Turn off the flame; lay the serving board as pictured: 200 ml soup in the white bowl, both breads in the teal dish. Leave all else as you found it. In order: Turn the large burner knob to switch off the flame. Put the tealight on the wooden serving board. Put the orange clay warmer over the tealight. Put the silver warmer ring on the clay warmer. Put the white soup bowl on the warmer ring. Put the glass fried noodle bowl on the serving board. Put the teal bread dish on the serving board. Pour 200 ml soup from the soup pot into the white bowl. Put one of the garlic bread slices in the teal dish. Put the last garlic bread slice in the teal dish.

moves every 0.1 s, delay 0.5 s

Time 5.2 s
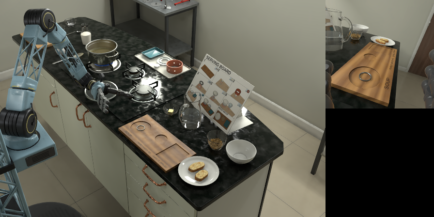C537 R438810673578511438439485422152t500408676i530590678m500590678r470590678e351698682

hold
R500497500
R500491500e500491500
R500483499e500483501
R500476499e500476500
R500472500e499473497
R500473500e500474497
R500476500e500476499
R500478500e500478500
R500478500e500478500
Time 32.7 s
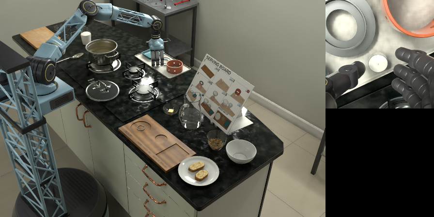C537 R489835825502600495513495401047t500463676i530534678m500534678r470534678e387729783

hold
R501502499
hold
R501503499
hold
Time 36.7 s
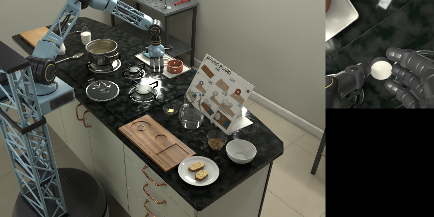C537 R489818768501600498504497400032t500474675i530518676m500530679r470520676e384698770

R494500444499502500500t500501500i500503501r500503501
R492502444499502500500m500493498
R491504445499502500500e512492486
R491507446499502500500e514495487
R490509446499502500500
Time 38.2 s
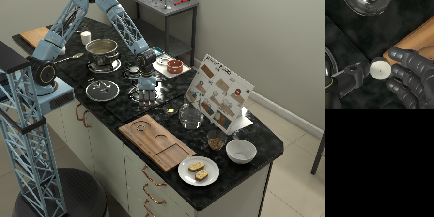C537 R476825685500600497494497400034t500472676i530522678m500529678r470524678e407682742

R494505476499501500500t500503499r500500499
R497502489m500494499r500501500
hold
hold
R500500500
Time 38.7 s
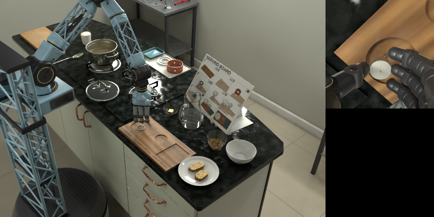C537 R471831663500600497491497400034t500472676i530522678m500529679r470524678e417682731

R500501500
R499503500500500497500
R498505500500500494500
R497506500500500492500
R496506499500500491500
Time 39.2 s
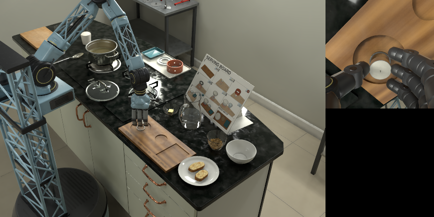C537 R470832658500600496491496401034t500471676i530522678m500529679r470524678e420682728

R497506500500500491500t500504499m500494498
R496507499500500492500m500493498r500499500
R497508500500500495500t500505499i500499500
R498508499t500506498i500499499
R498505500t500505498
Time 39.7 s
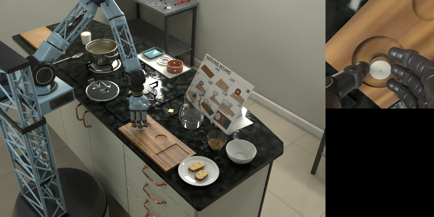C537 R469834658510599496490497400034t500471676i530522678m500529679r470524678e419678722

R497503501t500503499i500501500m500495498r500501500
R498501501500500502500m500494498
R500501500501500505500
R502502500501500508500t500504499
R502503500501500509500
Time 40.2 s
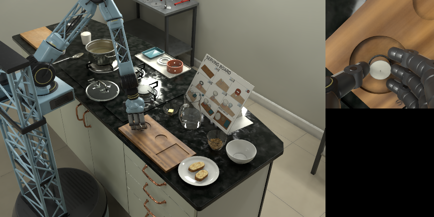C537 R468838658517598496490498400033t500472676i530521677m500529679r470523678e420676717

R503502500501500509500m500493499r500499500
R502502500501500508500
R501501500500500505500t500505499i500499500m500492498
Rt500504499m500493498
hold
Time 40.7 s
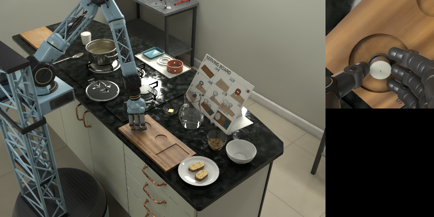C537 R468839658508600497490498400034t500472676i530522678m500529678r470524678e423680720

hold
Rt500502500m500496499
Rt500501500m500500501
Rt500499500i500501500m500501500r500501500
Rt500499500i500502500
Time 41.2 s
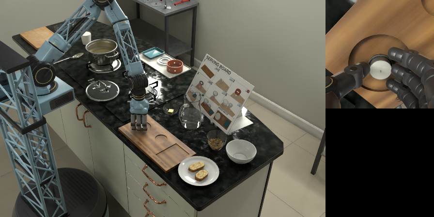C537 R469839658501600498491498400033t500472676i530521678m500529679r470523677e425684723

Rt500498500m500501499r500502500
Rt500498500i500502500r500502500
Rt500493500i500506500m500505500r500506500
Rt500489500i500511500m500507500r500509500
Rt500489500m500505500
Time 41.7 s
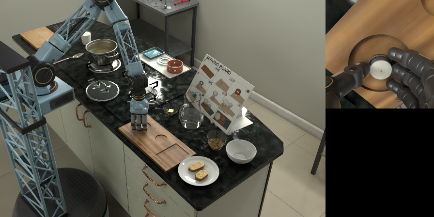C537 R469839658501600498491498400036t500472676i530522678m500531679r470523678e425684723

Rt500491499m500501499r500505500
Ri500503500m500498499
Rt500497500
Rt500503500m500499500
hold
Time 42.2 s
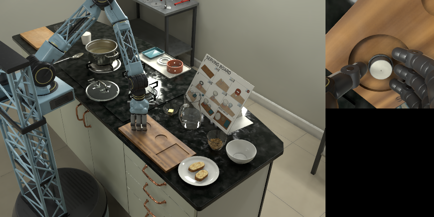C537 R469839658501600498491498400050t500463676i530532678m500537679r470532678e425684723

Rt500504500
hold
hold
R500489500t500496500i500505500m500505500r500506500
R501477503t500493500i500509500m500508500r500509500
